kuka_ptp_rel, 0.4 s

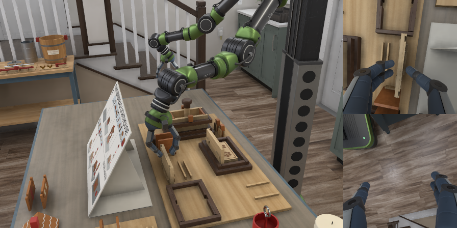R joints 18 37 40 -13 -116 -19, 569 -398 -15, 0 0 -100, 100 0 0, 126, tips 0 -75 146, 12 74 147, -12 74 147. L joints 42 43 49 8 -58 145, 586 695 98, -16 17 -97, 97 23 -12, 24, tips 0 21 145, 12 -20 146, -12 -21 147. Torso joints 813. Base. Camera 565 1639 699, 0 -90 -44, -100 2 -4

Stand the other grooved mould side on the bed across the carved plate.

L: PTP_REL {A1 0.01, A2 -0.03, A3 -2.27, A4 0.20, A5 2.61, A6 -0.46}
